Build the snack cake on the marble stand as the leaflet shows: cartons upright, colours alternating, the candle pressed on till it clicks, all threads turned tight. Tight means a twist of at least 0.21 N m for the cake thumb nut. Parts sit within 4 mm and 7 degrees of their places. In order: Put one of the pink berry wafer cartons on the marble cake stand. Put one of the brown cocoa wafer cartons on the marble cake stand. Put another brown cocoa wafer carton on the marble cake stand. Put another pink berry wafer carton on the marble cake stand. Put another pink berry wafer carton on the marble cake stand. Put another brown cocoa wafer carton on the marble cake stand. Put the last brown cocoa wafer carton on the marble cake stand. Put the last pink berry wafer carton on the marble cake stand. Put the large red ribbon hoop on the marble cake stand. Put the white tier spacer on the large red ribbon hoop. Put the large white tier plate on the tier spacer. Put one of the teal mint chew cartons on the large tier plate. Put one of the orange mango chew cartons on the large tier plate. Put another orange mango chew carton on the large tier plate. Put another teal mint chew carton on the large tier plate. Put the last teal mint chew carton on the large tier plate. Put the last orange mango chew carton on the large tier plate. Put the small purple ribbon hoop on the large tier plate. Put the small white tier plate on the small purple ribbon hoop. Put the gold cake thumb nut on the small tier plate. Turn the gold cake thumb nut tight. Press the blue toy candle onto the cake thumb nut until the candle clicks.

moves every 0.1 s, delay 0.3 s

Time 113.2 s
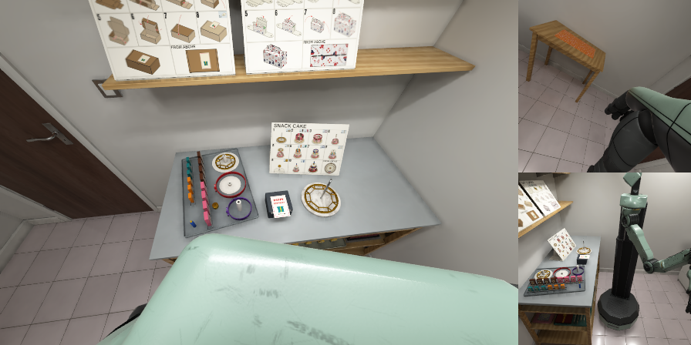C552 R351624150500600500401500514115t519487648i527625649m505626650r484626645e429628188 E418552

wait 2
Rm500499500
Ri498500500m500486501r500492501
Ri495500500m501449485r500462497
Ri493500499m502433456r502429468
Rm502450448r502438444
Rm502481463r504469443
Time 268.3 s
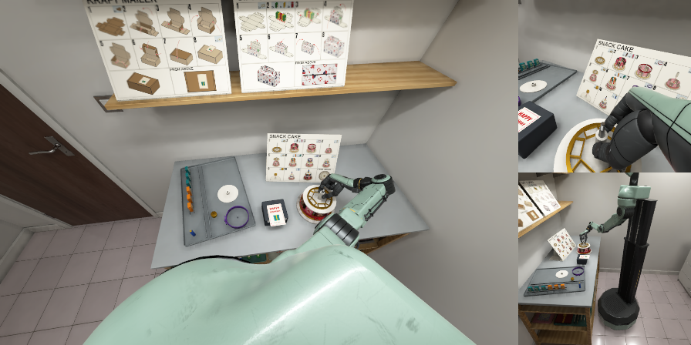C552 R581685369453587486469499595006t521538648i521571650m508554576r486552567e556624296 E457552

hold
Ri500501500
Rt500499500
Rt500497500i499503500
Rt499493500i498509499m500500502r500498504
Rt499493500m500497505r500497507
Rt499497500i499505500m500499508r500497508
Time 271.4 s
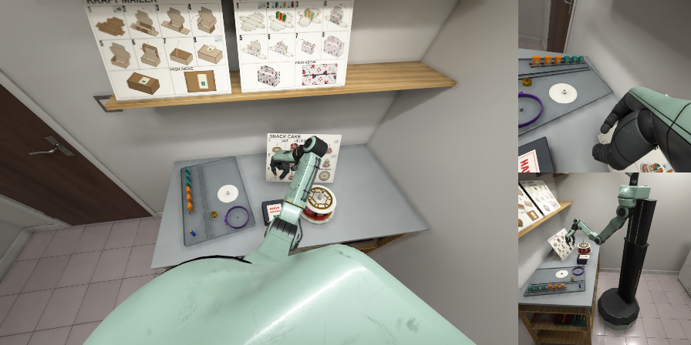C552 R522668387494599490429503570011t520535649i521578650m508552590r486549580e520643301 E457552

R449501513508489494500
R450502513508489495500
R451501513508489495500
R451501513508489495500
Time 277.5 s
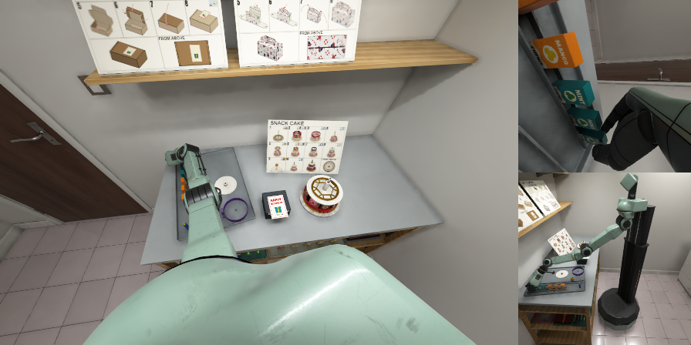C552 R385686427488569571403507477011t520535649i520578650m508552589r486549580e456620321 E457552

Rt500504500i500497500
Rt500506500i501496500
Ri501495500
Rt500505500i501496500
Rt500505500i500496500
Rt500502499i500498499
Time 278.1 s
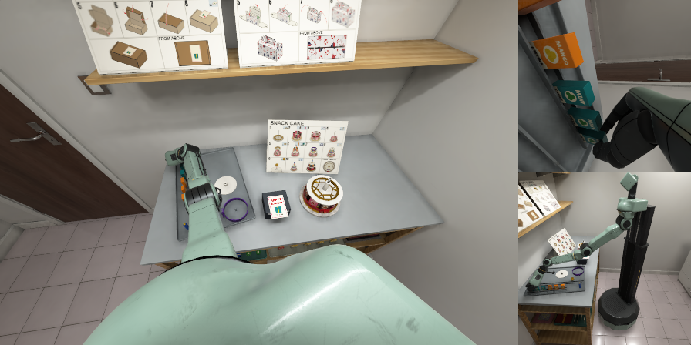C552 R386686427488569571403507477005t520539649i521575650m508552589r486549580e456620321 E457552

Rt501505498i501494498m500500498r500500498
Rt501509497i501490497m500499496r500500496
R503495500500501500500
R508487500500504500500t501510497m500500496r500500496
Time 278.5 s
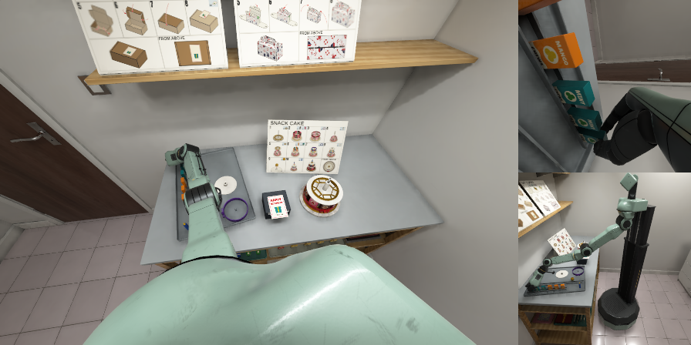C552 R385686427488569571403507477003t520541649i521573650m508552589r486549580e456620321 E457552

R515482500500506501500m500500496r500500497
R524485499500509500500m500500496r500500497
R531489499500513500500m500500496r500501497
R534491498500515500500
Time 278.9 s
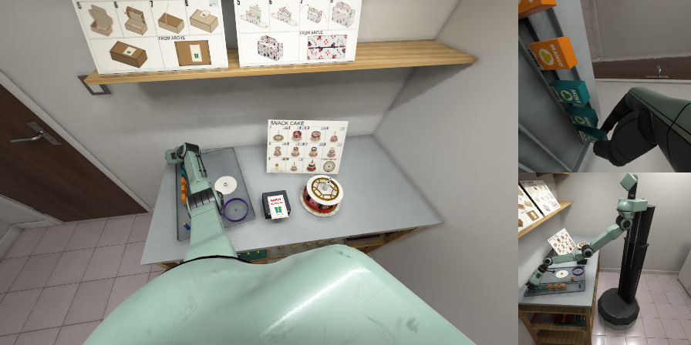C552 R388682426491569572402507481001t520542648i521572650m508552584r486549575e458623319 E457552

R538490498500516500500i502490497m500500496r500501497
R540490498501517500500
R541490497501518500500m500501497r500501497
R541491496500518500500
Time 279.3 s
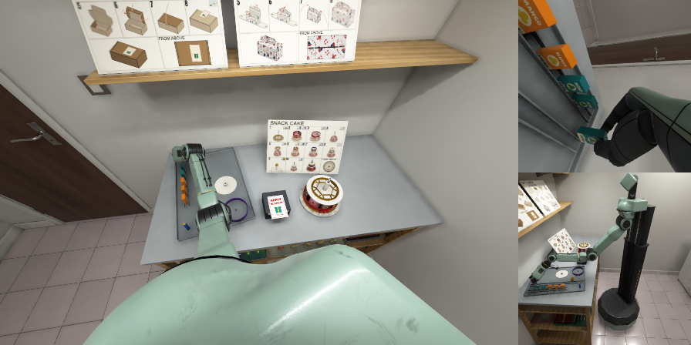C552 R403677426505570572400507500001t520542648i521572650m508552580r486550571e464635311 E457552

R541491496500518499500
R540491496500518499500
R540491495500518500500
R541492495500517499500
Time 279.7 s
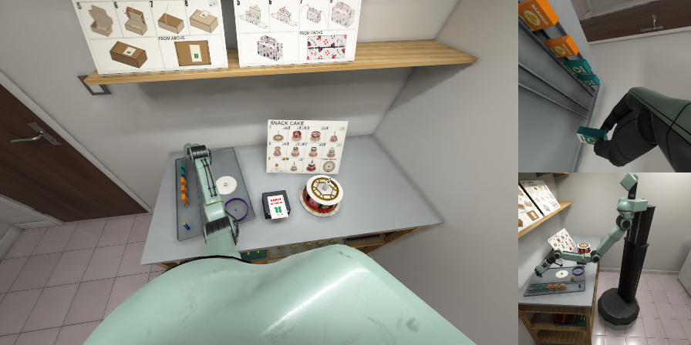C552 R422673424523569568404506526001t520542648i522572650m508553576r486551568e469643303 E457552

R541491495500517499500
R540492495500518499500
R540492495500518499500
R540492494500518499500
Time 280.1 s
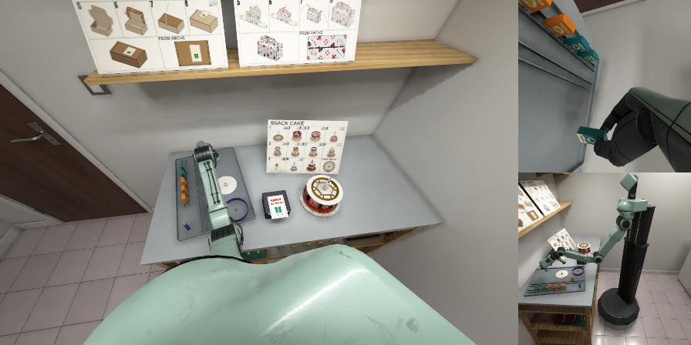C552 R441669422540569560414506550001t520542648i522572650m508553576r486551568e473647298 E457552

R540492494500518499500
R540492494500517500500
R541491493500517500500
R541492493500518499500
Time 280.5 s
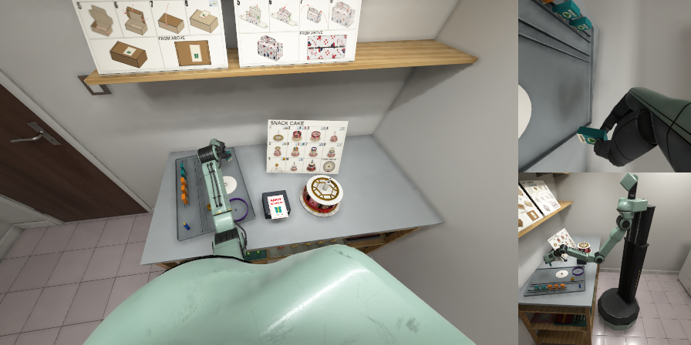C552 R459665418554569547430506571001t520542648i522572650m508553576r486551568e476649295 E457552

R540493493500518499500
R540492493500518499500
R541492492500518499500
R540492492500517499500
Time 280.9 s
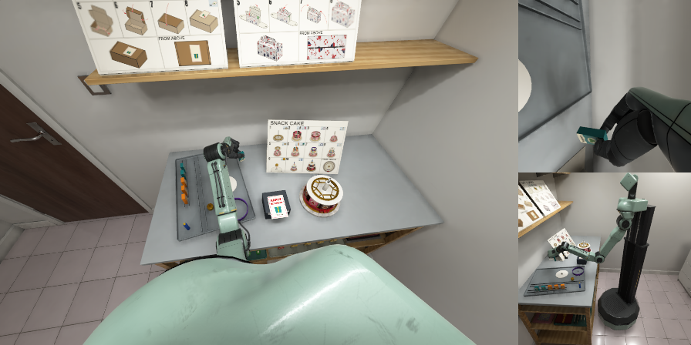C552 R478662415564570532451505587001t520542648i522572650m508553576r486551568e479650295 E457552

R541492492499517499500
R541492491499517499500
R541492491500518500500
R540493491500518500500
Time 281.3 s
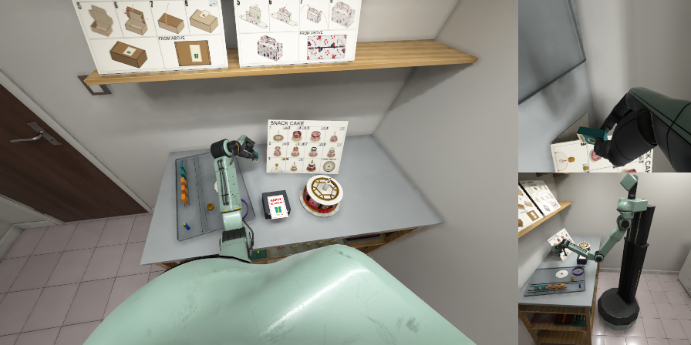C552 R497658410570569514476505597001t520542648i522572650m508553576r486551568e482649297 E457552

R540493491500517499500
R541493490500517499500
R541492489500517499500
R541493489499517499500
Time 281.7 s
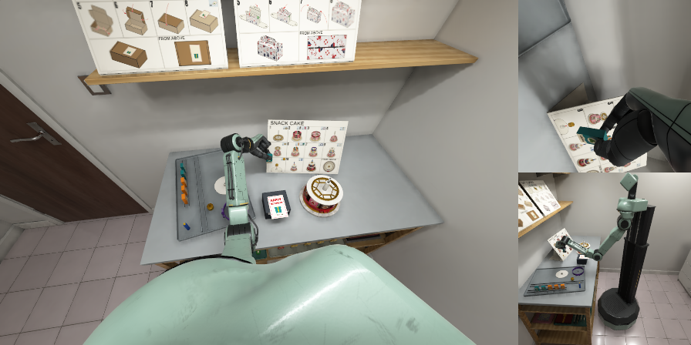C552 R515655405571570495502505600001t520542648i522572650m508553576r486551568e485647300 E457552

R541493489499517500500
R541493488500517500500
R541493488500517499500
R541493487500517499500
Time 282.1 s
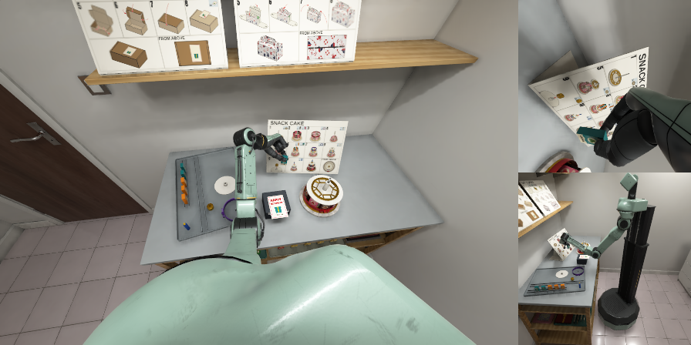C552 R533652399568569476528505596001t520542648i522572650m508553576r486551568e490645305 E457552

R541493487500517500500
R541493486500517500500
R541493485500517499500
R541494485500517499500
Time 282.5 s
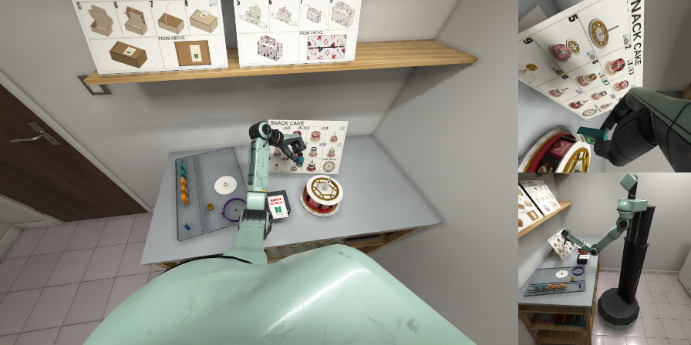C552 R551649393559569459553505585001t520542648i522572650m508553576r486551568e497640310 E457552

R541494484500517499500
R541495484500517500500
R541496483500516500500
R538498483500515499500
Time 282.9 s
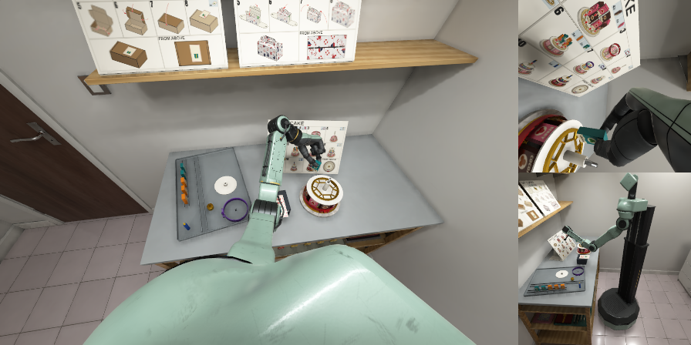C552 R569646386547569445573504568001t520542648i522572650m508553576r486551568e506635315 E457552

R534501484500514499500
R523502489500509500500
R509501496500503500500
hold
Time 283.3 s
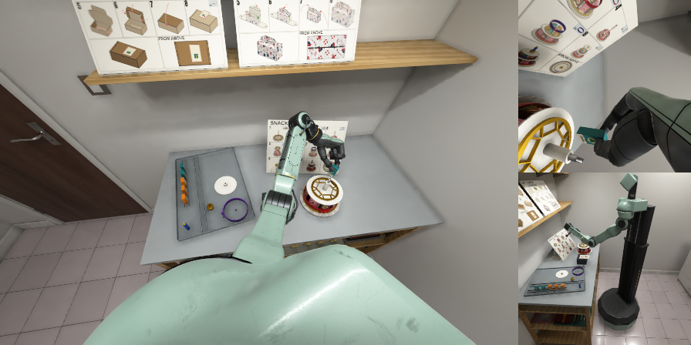C552 R586645378532569435588504547001t520542648i522572650m508553576r486551568e516627320 E457552

hold
Rt502508498m500501499r500501499
hold
R500500499
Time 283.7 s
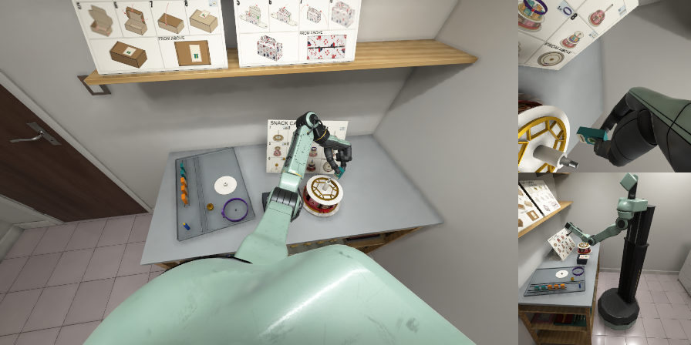C552 R590645376528569433590504542001t520542648i522572650m508553576r486551568e520625321 E457552

hold
hold
R500503499
R499517497501499498500
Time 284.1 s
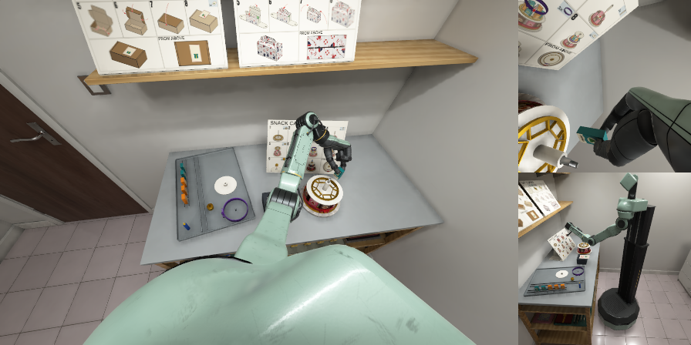C552 R590646375528569433590504543002t520542648i522572650m508554575r486552567e520625320 E457552

R497531496502497497500
R497531497502497498500
R499524499
R500518500
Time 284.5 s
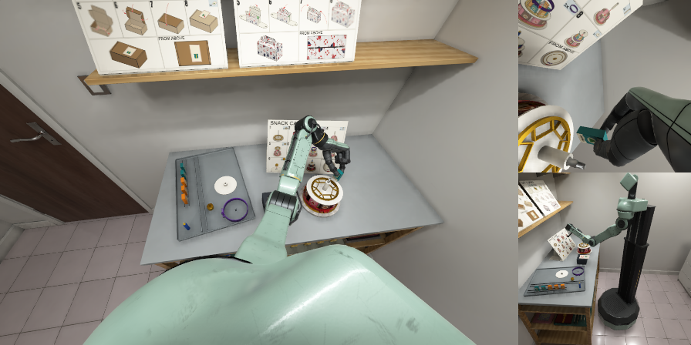C552 R590651375530569434590502544002t520542648i522572650m508554575r486552567e519627319 E457552

R500514500
R500507500
hold
R500500499
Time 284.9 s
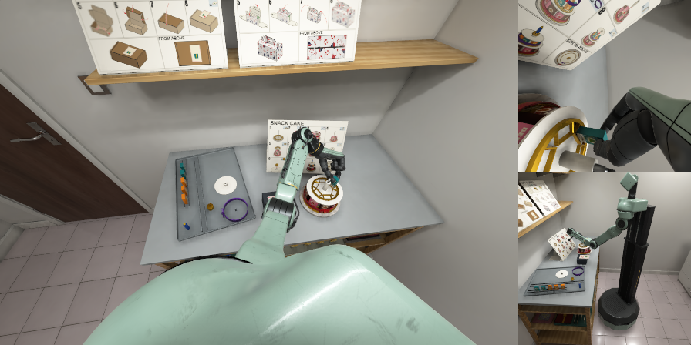C552 R590661374532570436589501545002t520542648i522572650m508554575r486552567e517632315 E457552

hold
hold
Rt500504499i500495499
Rt501500500i500499500
